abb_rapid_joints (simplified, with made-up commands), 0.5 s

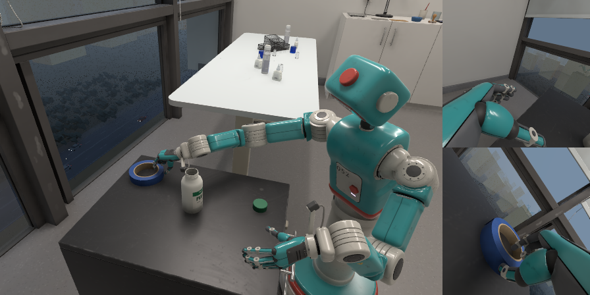R joints 86 40 -53 51 17 -53 56, 577 -355 33, 31 -24 -92, 73 -57 39, 15, tips 10 14 82, 10 47 83, 4 29 48, -7 27 43, -14 26 39. L joints 62 17 -3 97 48 -69 60, 526 101 147, 31 -88 -35, -95 -33 0, 63, tips 10 8 81, 14 -69 82, 3 -70 83, -8 -70 80, -19 -69 68. Torso joints 34. Camera 784 378 591, -43 -73 -53, -87 49 4
T_ROB_R: MoveAbsJ [85.6,39.7,-52.9,50.6,16.6,-53.1,56.2], v10, fine, tool0;
T_ROB_R: g_MoveTo 14.5;
T_ROB_R: Set_thumb [10.2,13.6,82.0];
T_ROB_R: Set_index [10.3,47.4,82.7];
T_ROB_R: Set_middle [3.8,28.6,48.5];
T_ROB_R: Set_ring [-6.8,26.6,43.3];
T_ROB_R: Set_little [-14.3,25.9,39.1];
T_ROB_L: MoveAbsJ [62.3,17.5,-3.1,96.8,48.0,-69.0,60.4], v10, fine, tool0;
T_ROB_L: g_MoveTo 63.4;
T_ROB_L: Set_thumb [9.9,7.6,81.3];
T_ROB_L: Set_index [13.9,-69.4,82.1];
T_ROB_L: Set_middle [2.6,-69.8,82.7];
T_ROB_L: Set_ring [-8.3,-70.2,80.2];
T_ROB_L: Set_little [-18.6,-68.7,67.6];
Set_torso [33.5];

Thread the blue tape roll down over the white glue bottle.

T_ROB_R: MoveAbsJ [84.0,38.8,-53.0,48.5,15.1,-50.5,57.7], v40, fine, tool0;
T_ROB_R: g_MoveTo 19.0;
T_ROB_R: Set_thumb [10.1,11.4,82.3];
T_ROB_R: Set_index [10.2,50.9,82.9];
T_ROB_R: Set_middle [3.8,28.6,49.4];
T_ROB_R: Set_ring [-7.0,26.6,43.7];
T_ROB_R: Set_little [-14.1,25.9,39.0];
